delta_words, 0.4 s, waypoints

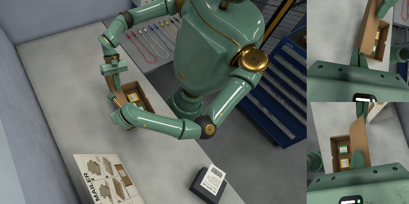R -95 724 532, 19 83 -52, -86 -11 -49, 0. L -70 754 418, -19 83 52, 87 -10 48, 3. Base. Camera 945, 8 84 54, 100 -10 0

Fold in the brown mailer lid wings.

R right 8 down 7 away 5 tipaway 1 L left 2 down 1 near 1 ccw 1 close 3 B500500500
